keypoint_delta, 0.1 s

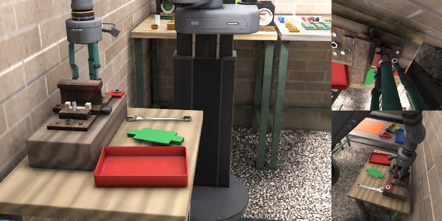R -235 382 1160, 0 100 0, -79 0 62, 52. Base. Camera 521, 0 37 93, 100 1 0

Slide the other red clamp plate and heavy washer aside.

R500477504493500506508500494
